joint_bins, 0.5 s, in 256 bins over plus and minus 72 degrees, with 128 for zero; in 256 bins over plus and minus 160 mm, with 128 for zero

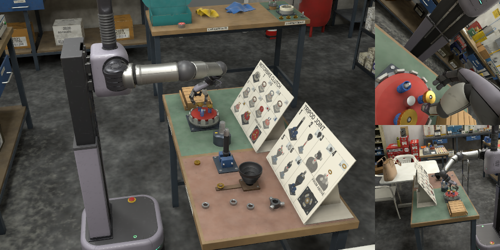R joints 93 7 64 61 139 88 58, 454 41 105, 0 0 -100, -97 25 0, 40, tips 13 13 105, 20 66 105, 5 65 105, -8 34 55. Torso joints 799. Base. Camera 97 -1825 1123, 13 85 -52, 99 -17 -2

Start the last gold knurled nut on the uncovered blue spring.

135 111 122 136 92 147 52 127 128 128 128 128 128 128 128 128 128 128 128 128 128 128 128 128
